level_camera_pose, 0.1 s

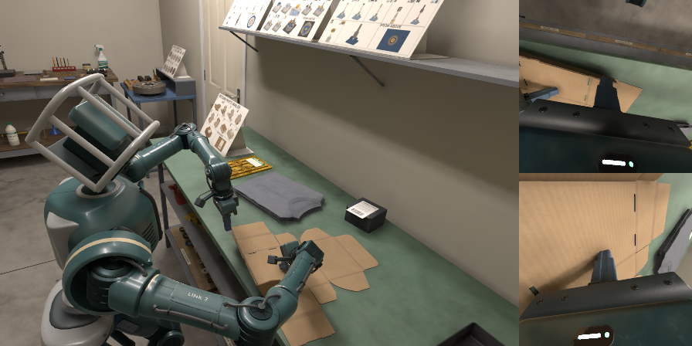R 110 765 838, -26 76 60, -32 -65 69, 0. L -80 673 918, 12 99 0, -41 5 91, 0. Base. Camera 781, 2 45 89, 100 -4 0
R528691459474576560468435569000 L480668479512599500459505591000 B500500500

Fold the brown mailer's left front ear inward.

R527693460473577559468436570000 L474672475523597509459501591000
